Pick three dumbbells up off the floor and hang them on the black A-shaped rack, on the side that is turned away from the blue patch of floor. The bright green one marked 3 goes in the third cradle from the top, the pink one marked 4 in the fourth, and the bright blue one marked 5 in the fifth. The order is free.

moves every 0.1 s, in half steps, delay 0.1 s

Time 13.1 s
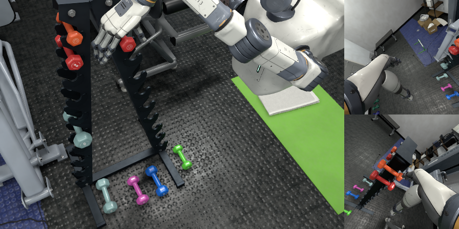C556 R469655495499600500412499452096t515488623i521606624m504606625r487607622l472604602e522656539 L471634392499600500588501548096t515512623i521394624m504394625r487393622l472396602e547624388

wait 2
Ri501500500r500489501l500498501
Ri502500500m501500500r500458494l502476507
Rm502500500r502436467l506446496
Rm502500500r503448447l507438468
Ri501500500r502476454l504461454
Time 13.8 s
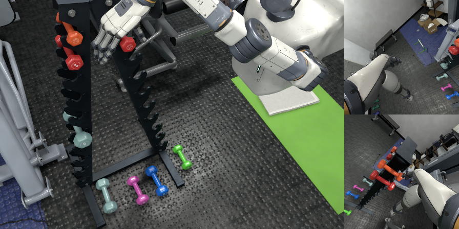C556 R469655495499600500412499452096t515488623i523605624m505606625r488551604l476565606e522656539 L471634392499600500588501548096t515512623i521394624m504394625r487393622l472396602e547624388

Rr501496475l502487462
Rr500500493l500501484
Rt500501500i500499500m500499500r500500496l501500495
R507512500500496500500t500512501i500485501m500488500l501500497
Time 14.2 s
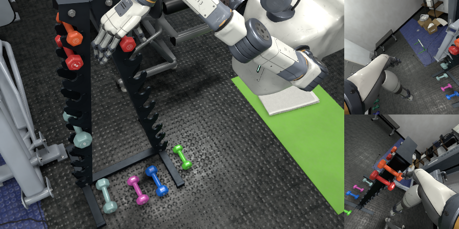C556 R469655495499600500412499452096t515488623i524605624m506606625r490540568l478539562e522656539 L471634392499600500588501548096t515512623i521394624m504394625r487393622l472396602e547624388

R517534501498492501500i500485501r500500499
R529558500498486501500t500514501i500487500m500488500l500500499
R536574500498480501500t500511500i500496500m500489500e487610480
R542586501498478501500t500506500i500496500m500495500e506610479
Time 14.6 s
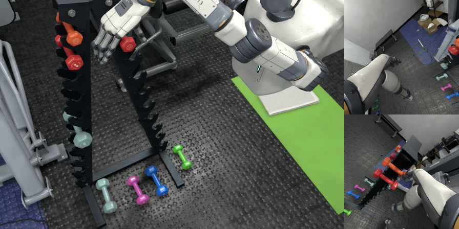C556 R473664495498600499417498445075t515502624i524589625m506593625r490540566l479539560e519674536 L471634392499600500588501548096t515512623i521394624m504394625r487393622l472396602e547624388

R546598501500478500500t500504500i500497500m500495500e533608485
R544600502498480501500t500505500i500497500m500499500e557598491
R542598501498480501500t500512500i500494500m500495499r500501498l500501498e577586497
R537600502498482501500t500504500i500497500m500498500r500500499l500500499e592570497
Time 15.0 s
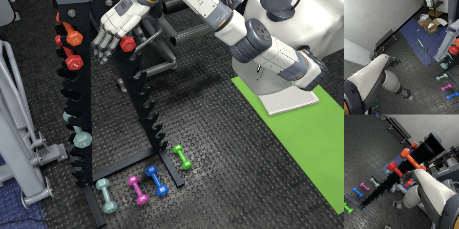C556 R483685495497600497426495433063t515509624i523586625m506587625r490540566l478539560e530696534 L471634392499600500588501548096t515512623i521394624m504394625r487393622l472396602e547624388

R535604503500486500500t500497500i500501500r500500501l501500500e606558497
R531604503500488500500r500500501e611540498
R528608503500490500500e608534488
R523608502e592536472
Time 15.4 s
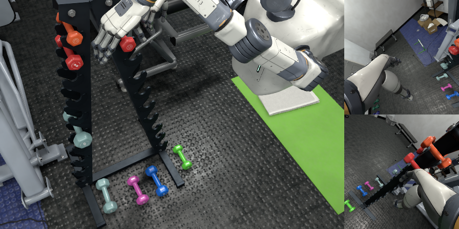C556 R490707496496600496434495425062t515509624i524586625m506586625r490540566l479539559e554707532 L471634392499600500588501548096t515512623i521394624m504394625r487393622l472396602e547624388

R517608501500500500500
R513608501500502500500
R511610502502504499500
R511610498502504499500
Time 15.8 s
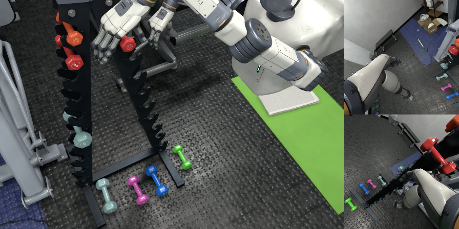C556 R494731496496600496434494425063t515508624i524586625m506586625r490540566l479539559e569714523 L471634392499600500588501548096t515512623i521394624m504394625r487393622l472396602e547623388

R513608494503504498500
R517606486507504496500
R522602476509504492500
R538592470509510492500e539504469
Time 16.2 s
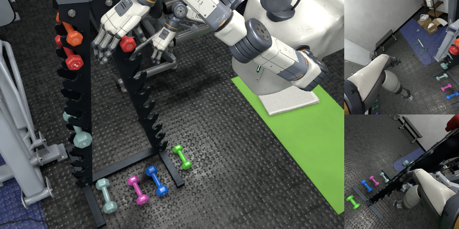C556 R496752494498600498432498427063t515508624i524586625m506586625r490540566l479539559e576717517 L471634392499600500588501548096t515512623i521394624m504394625r487393622l472396602e547623388

R559582473507518496500e564482481
R574576477503522498500e580462490
R579570478501524502500e577454492
R579566481499526503500e569452492
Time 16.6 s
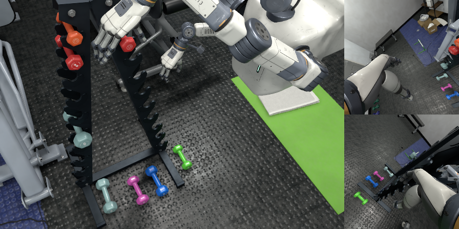C556 R510773488503600503422504437063t515508624i524586625m506586625r490540566l479539559e593711512 L471633392499600500588501548096t515512623i521394624m504394625r487393622l472396602e547623388

R574558485498524504500e559462480
R562548485498520504500e546476467
R548538489499516503500e532484472
R530524494499510503500e517488489
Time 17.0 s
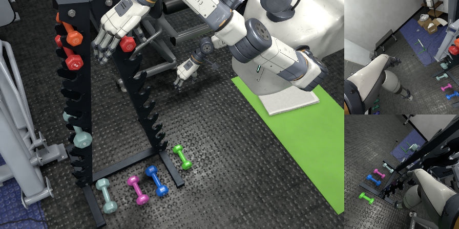C556 R525785484501600500412501452063t515508624i524586625m506586625r490540566l479539559e603704507 L471634392499600500588501548096t515512623i521394624m504394625r487393622l472396602e547624388

R515512497e505492504
R506504498500502500500e500496507
Re499498503
hold
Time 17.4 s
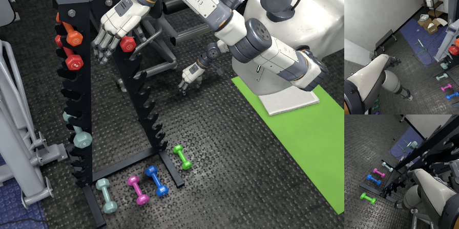C556 R528788484500600500411500455063t515508624i524586625m506586625r490540566l479539559e604703507 L471634392499600500588501548096t515512623i521394624m504394625r487393622l472396602e547624388

hold
hold
R500502500 L500502500
R500508500e498510501 L500508500e500508500
R500516500e500518500 L500516500e499518503
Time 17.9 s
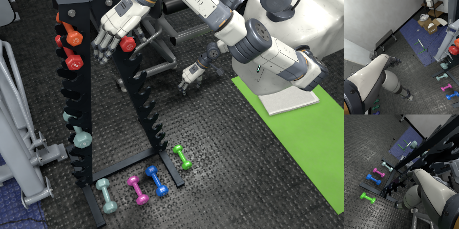C556 R528788484500600500411500455063t515508624i524586625m506586625r490540566l479539559e604704507 L471634392499600500588501548096t515512623i521394624m504394625r487393622l472396602e547624388

R500524500e500526500 L500524500e499526503
R500532500e500534500 L500532500e501532502
R500540500e500540500 L500540500e502538499
R500546500e498544501 L500546500e500544493
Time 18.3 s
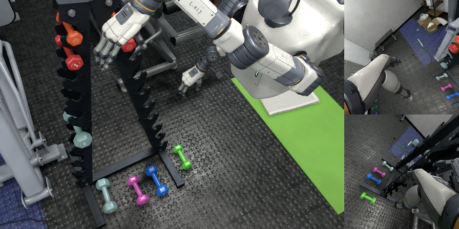C556 R528795484500600500411500455063t515508624i524586625m506586625r490540566l479539559e604711507 L471641392499600500588501548096t515512623i521394624m504394625r487393622l472396602e547631388

R500552500e496546501 L500552500e499548484
R500546500e497542502 L500546500e501544490
R500542500e498542501 L502542499e499542496
R500540500e500542500 L501540502e500540500
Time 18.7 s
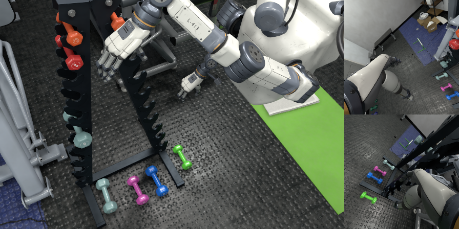C556 R528806484500600500411500455063t515508624i524586625m506586625r490540566l479539559e603721507 L471652392499600500588501548096t515512623i521394624m504394625r487393622l472396602e547641385

R500540500e500542500 L500542500e500540500
R500540500e500540500 L500540500e500540500
R500538500e500540500 L500538500e499540503
R500540500e500540500 L500540500e500540500
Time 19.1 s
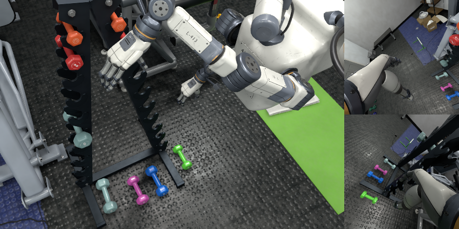C556 R528815484500600500411500455063t515508624i524586625m506586625r490540566l479539559e603730507 L471661392499600500588501548096t515512623i521394624m504394625r487393622l472396602e547650385

R500540500e500540500 L500540500e500540500
R500538500e502540499 L500538500e499540503
R500540500e500540500 L500540500e500540500
R500540500e500540500 L500540500e502540499
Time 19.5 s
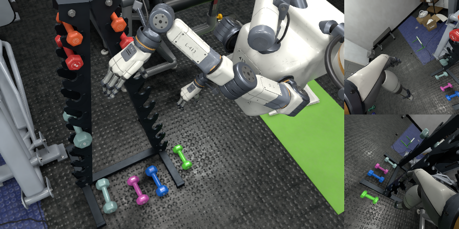C556 R528824484500600500411500455063t515508624i524586625m506586625r490540566l479539559e603738507 L471670392499600500588501548096t515512623i521394624m504394625r487393622l472396602e547659386

R499538498e500540500 L500538500e501538502
R500536500e502540499 L500536500e499538503
R500542500e500540500 L500542500e499542498
R500540500e500540500 L500542500e500540500
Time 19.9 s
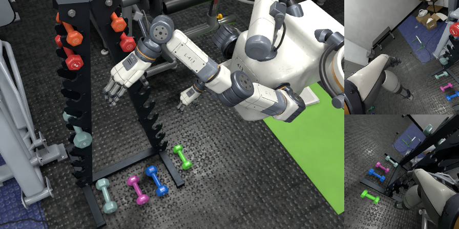C556 R528833484500600500411500455063t515508624i524586625m506586625r490540566l479539559e603747507 L471679392499600500588501548096t515512623i521394624m504394625r487393622l472396602e547668386

R500540500e500540500 L500540500e502540499
R501538502e500540500 L500538500e501540502
R500540500e500540500 L500540500e500540500
R500540500e500540500 L500540500e500540500
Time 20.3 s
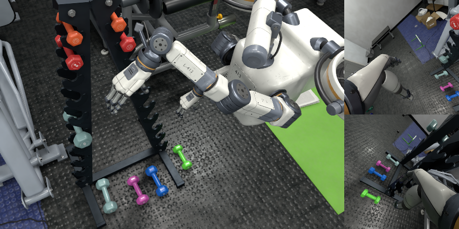C556 R528841484500600500411500455063t515508624i524586625m506586625r490540566l479539559e603756507 L471688392499600500588501548096t515512623i521394624m504394625r487393622l472396602e547677386

R500540500e500540500 L500538500e500540500
R500536500e500538500 L500538500e501538502
R500538500e500540500 L500540500e501538502
R500542500e500542500 L500540500e500542500
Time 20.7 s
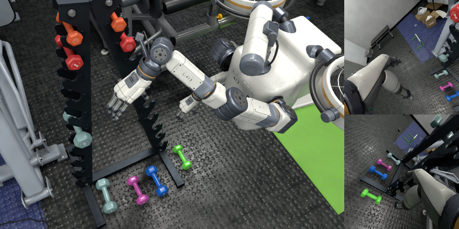C556 R528850484500600500411500455063t515508624i524586625m506586625r490540566l479539559e603765507 L471696392499600500588501548096t515512623i521394624m504394625r487393622l472396602e547685386

R500542500e500542500 L500540500e500542500
R500540500e500540500 L500542500e499540498
R500538500e500540500 L500540500e500540500
R500534500e502538499 L500534500e500536507
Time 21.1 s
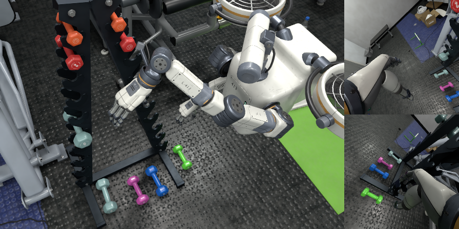C556 R528859484500600500411500455063t515508624i524586625m506586625r490540566l479539559e603774507 L471705392499600500588501548096t515512623i521394624m504394625r487393622l472396602e547694386

R500526500e504534499 L500524500e502530518
R500516500e504522499 L500516500e502520513
R500508500e500510500 L500508500e499510503
Re498502501
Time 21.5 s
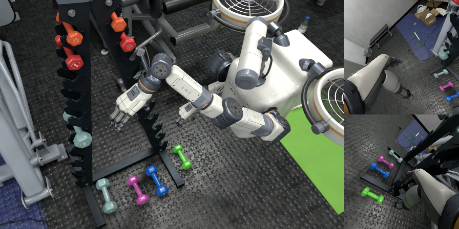C556 R528863484500600500411500455063t515508624i524586625m506586625r490540566l479539559e604779507 L471709392499600500588501548096t515512623i521394624m504394625r487393622l472396602e547699388

L500502500
hold
hold
hold
R500506500 L500506500
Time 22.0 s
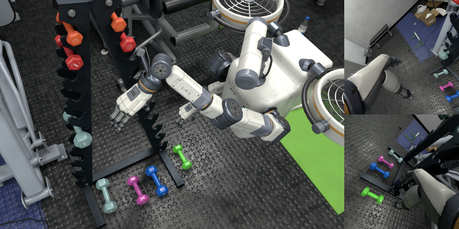C556 R528863484500600500411500455063t515508624i524586625m506586625r490540566l479539559e604779507 L471709392499600500588501548096t515512623i521394624m504394625r487393622l472396602e547699388

R500512500e500514500 L500514500e500512500
R500520500e502524499 L500522500e501522504
R501528502e502530499 L500528500e501530504
R500536500e500536500 L500534500e499534503
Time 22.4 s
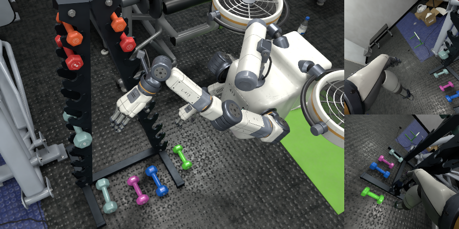C556 R528866484500600500411500455063t515508624i524586625m506586625r490540566l479539559e604783507 L471713392499600500588501548096t515512623i521394624m504394625r487393622l472396602e547703388

R500544500e498542501 L500542500e501542497
R500548500e496544501 L501548502e499546488
R500550500e496544501 L500552500e499546484
R500546500e497544499 L499548498e499544491
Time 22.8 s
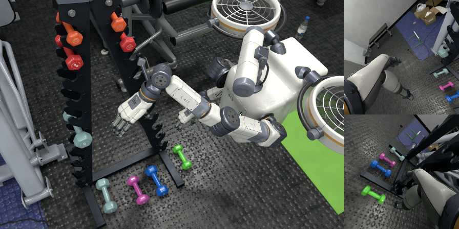C556 R528876484500600500411500455063t515508624i524586625m506586625r490540566l479539559e603793507 L471722392499600500588501548096t515512623i521394624m504394625r487393622l472396602e547713386

R500540500e500540500 L500540500e500540500
R500538500e500540500 L501538502e501538502
R500542500e500542500 L500542500e500542500
R500542500e500542500 L500542500e500542500
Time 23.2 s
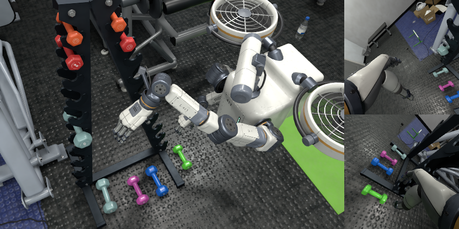C556 R528886484500600500411500455063t515508624i524586625m506586625r490540566l479539559e603802507 L471732392499600500588501548096t515512623i521394624m504394625r487393622l472396602e547722385

R500540500e500542500 L500540500e499540503
R500540500e500542500 L500540500e500542500
R500540500e500540500 L500540500e500540500
R500542500e500542500 L500542500e501542497
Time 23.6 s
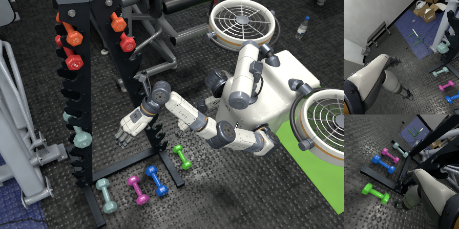C556 R528894484500600500411500455063t515508624i524586625m506586625r490540566l479539559e603809507 L471740392499600500588501548096t515512623i521394624m504394625r487393622l472396602e547729386

R500540500e500540500 L500540500e500540500
R500538500e500540500 L500538500e499540503
R500542500e500542500 L500540500e500540500
R500540500e500540500 L500540500e500540500
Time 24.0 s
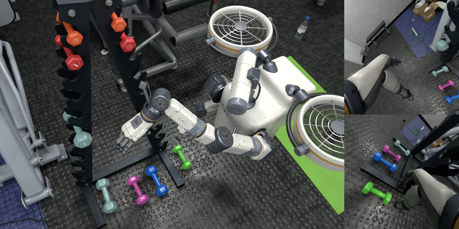C556 R528903484500600500411500455063t515508624i524586625m506586625r490540566l479539559e603818507 L471749392499600500588501548096t515512623i521394624m504394625r487393622l472396602e547738386

R500536500e500538500 L500538500e501538502
R500540500e500540500 L500542500e500540500
R500542500e500542500 L500542500e501542497
R500544500e500542500 L500542500e499542498
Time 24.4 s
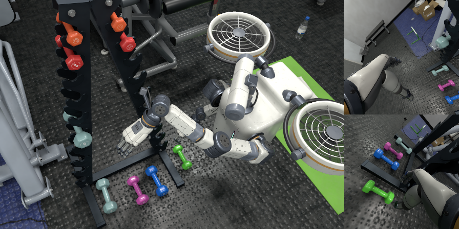C556 R528912484500600500411500455063t515508624i524586625m506586625r490540566l479539559e603826507 L471758392499600500588501548096t515512623i521394624m504394625r487393622l472396602e547747386

R500538500e500540500 L500538500e499540503
R500536500e500540500 L500538500e499538503
R500540500e500540500 L500540500e502540499
R500544500e498542501 L500542500e501542497
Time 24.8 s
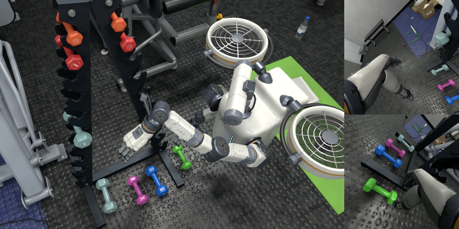C556 R528922484500600500411500455063t515508624i524586625m506586625r490540566l479539559e603838507 L471768392499600500588501548096t515512623i521394624m504394625r487393622l472396602e547758386

R500542500e500542500 L500542500e500542500
R500538500e502540499 L500538500e501540502
R500538500e500540500 L500538500e501540502
R500538500e500540500 L500538500e501540502
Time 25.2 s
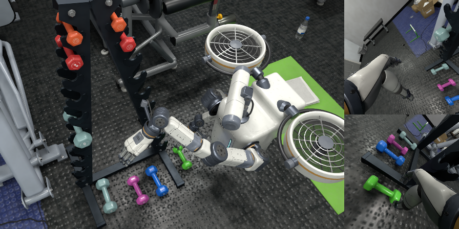C556 R528931484500600500411500455063t515508624i524586625m506586625r490540566l479539559e603847507 L471777392499600500588501548096t515512623i521394624m504394625r487393622l472396602e547767386

R500534500e502538499 L500534500e500536507
R500528500e504534499 L500528500e501532516
R500520500e504526499 L500520500e501524512
R500510500e502512499 L500510500e499512503
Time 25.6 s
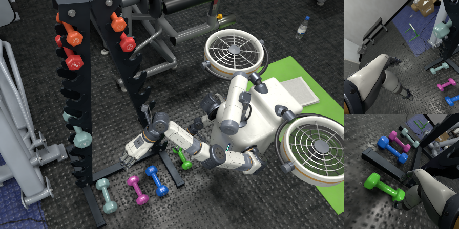C556 R528937484500600500411500455063t515508624i524586625m506586625r490540566l479539559e604853507 L471783392499600500588501548096t515512623i521394624m504394625r487393622l472396602e547773387

Re500504500 L500504500e499504498
hold
hold
R499522488t500504500i500496500m500496500
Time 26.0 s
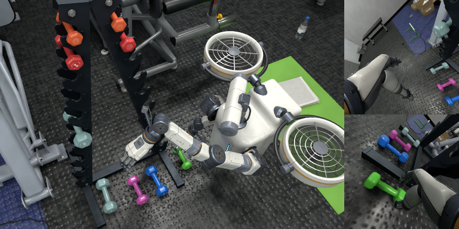C556 R528938484500600500411500455063t515508624i524586625m506586625r490540566l479539559e604854507 L471784392499600500588501548096t515512623i521394624m504394625r487393622l472396602e547775388

R497546478t500505500i500495500m500495500e481524496
R497562473499502498500t500505500i500495500m500495500
R497570478t500505500i500495500m500495500
R497564485t500504500i500495500m500495500
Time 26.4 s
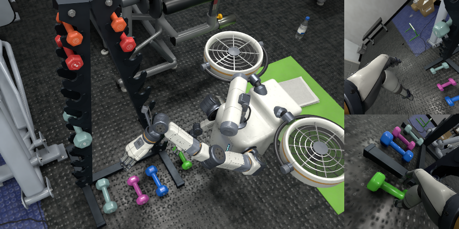C556 R527949479501600500410500456053t515513624i523581625m506581625r490540566l479539559e600859506 L471785392499600500588501548096t515512623i521394624m504394625r487393622l472396602e547775388

R499554491t500504500i500495500m500495500
R501536497t500504500i500495500m500495500
R500522500t500504500i500495500m500495500
Rt500504500i500495500m500495500
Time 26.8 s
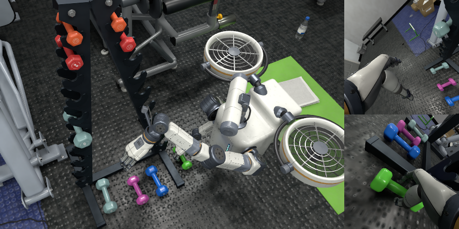C556 R527959478501600500410500456041t515518624i523574625m506574625r490540566l479539559e594865505 L471785392499600500588501548096t515512623i521394624m504394625r487393622l472396602e547775388

R500504500t500504500i500495500m500495500
Rt500504500i500495500m500495500
Rt500504500i500495500m500495500
Rt500505500i500495500m500495500
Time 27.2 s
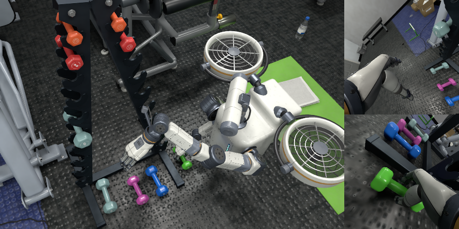C556 R527960478501600500410500456030t515522624i523568625m506568625r490540566l479539559e593865505 L471785392499600500588501548096t515512623i521394624m504394625r487393622l472396602e547775388

Rt500505500i500495500m500495500
Rt500505500i500495500m501495500
Rt500505500i500495500m501495500
Rt500505500i500495500m500495500
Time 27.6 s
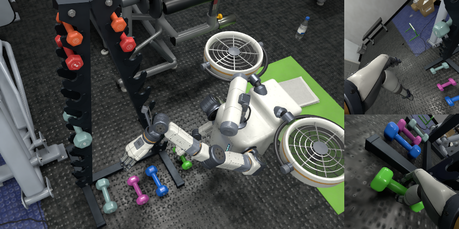C556 R527960478501600500410500456021t515527625i523563626m506562625r490540566l479539559e593865505 L471785392499600500588501548096t515512623i521394624m504394625r487393622l472396602e547775388

Rt499500500i500495500m500494500
Rm500499500
Rt501514496i499494498m500494497r500500499l500500499
Rt503528490i498489495m499490494r500500497l500500498
Rt504536485i497485493m499485492l500500497
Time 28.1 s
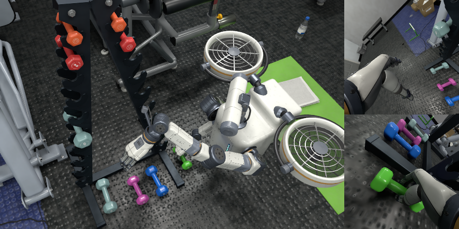C556 R527960478501600500410501456015t515529624i524559626m507559626r490540565l479539559e593865505 L471785392499600500588501548096t515512623i521394624m504394625r487393622l472396602e547775388

Rt504533486i497484493m499485492r500500497
R497496499m498485492r500500497l501501497
Rr500500497
Rm498485492r500500497l501501498
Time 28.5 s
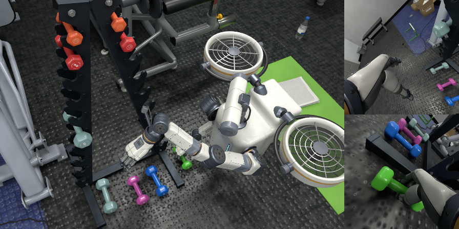C556 R527960478501600500410501456011t515532624i523558625m506558625r490540562l479540556e593865505 L471785392499600500588501548096t515512623i521394624m504394625r487393622l472396602e547775388

R496492501r500500497l500500498
R496480501
R496466501r500501497l500500498
R493446504
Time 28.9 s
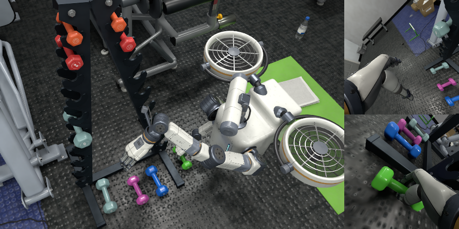C556 R527959478501600500410501455011t515532623i523559625m507558625r490540559l479540553e594865505 L471785392499600500588501548096t515512623i521394624m504394625r487393622l472396602e547775388

R489418512500498500500
R482402527500494500500i497483493r499501499l500501499
R474396537500494500500e512462543
R467396548502492499500e495464554
